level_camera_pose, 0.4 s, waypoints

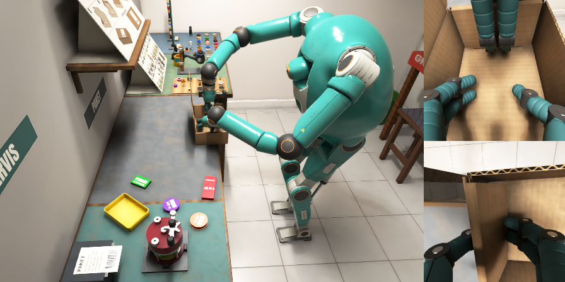R -14 810 1209, -1 99 14, 9 14 -99, 24, tips 0 -20 145, 12 21 146, -12 22 147. L -10 815 1101, -13 72 68, 99 12 6, 50, tips 0 34 145, 12 -33 146, -12 -33 147. Base. Camera 838, 0 63 77, 100 0 0
R496702552499599514509514401024t500500500i500500500m500500500 L497704525487572568599512506050t500500500i500500500m500500500 B500500500

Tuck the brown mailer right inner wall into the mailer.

R496703552499599514509514401000t500523490i500481494m500481493 L498705525487573567599513506054t500504501
